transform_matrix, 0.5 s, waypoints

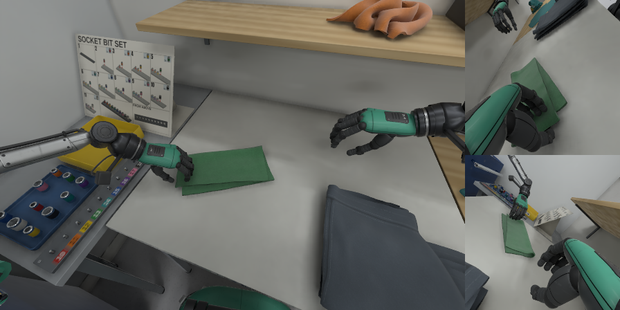R 502 -219 929, 10 39 -92, 18 90 40, 34, tips 14 22 124, 21 71 126, 4 71 125, -12 72 122, -27 74 109. L 423 223 819, 6 -12 -99, -21 97 -13, 32, tips 15 -23 125, 20 -70 125, 5 -70 125, -13 -71 121, -27 -73 109. Base. Head 8 42. Camera 138 12 1287, 64 10 -76, 14 -99 -2
right matrix: -0.978 0.181 0.104 0.502 0.208 0.898 0.388 -0.219 -0.023 0.401 -0.916 0.929; gripper: 0.034; thumb: 0.014 0.022 0.124; index: 0.021 0.071 0.126; middle: 0.004 0.071 0.125; ring: -0.012 0.072 0.122; little: -0.027 0.074 0.109
left matrix: -0.975 -0.212 0.064 0.423 -0.218 0.968 -0.121 0.223 -0.037 -0.132 -0.991 0.819; gripper: 0.032; thumb: 0.015 -0.023 0.125; index: 0.020 -0.070 0.125; middle: 0.005 -0.070 0.125; ring: -0.013 -0.071 0.121; little: -0.027 -0.073 0.109
base: 0.000 0.000 0.000
head: 0.140 0.733

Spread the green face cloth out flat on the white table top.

right thumb: 0.015 0.022 0.124; ring: -0.012 0.071 0.121; little: -0.027 0.073 0.109
left matrix: -0.975 -0.212 0.065 0.421 -0.218 0.968 -0.123 0.229 -0.037 -0.134 -0.990 0.815; gripper: 0.030; thumb: 0.015 -0.024 0.125; index: 0.021 -0.069 0.126; ring: -0.013 -0.070 0.121
head: 0.139 0.733
